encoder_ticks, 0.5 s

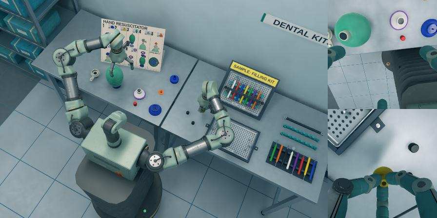R joints 102 49 -94 93 -121 116 78, 522 -304 100, 1 -1 -100, -30 96 -1, 6, tips 0 -9 145, 11 7 146, -9 6 145. L joints 135 37 -101 93 -102 131 -60, 434 202 321, 0 0 -100, 36 -93 0, 119, tips 0 68 147, 58 -34 147, -58 -34 147. Torso joints 285. Base. Camera -358 -396 1673, 43 17 -89, 43 -90 4
3207,2607,981,3108,666,3371,2936,6,0,-9,145,11,7,146,-9,6,145,3579,2470,900,3106,892,3543,1371,119,0,68,147,58,-34,147,-58,-34,147,285,0,0,2048

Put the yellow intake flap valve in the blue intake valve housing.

3207,2571,988,3172,684,3359,2881,10,2,7,134,-16,-7,125,13,-5,131,3579,2470,900,3106,892,3543,1370,120,0,68,147,59,-34,147,-59,-34,146,285,0,0,2048
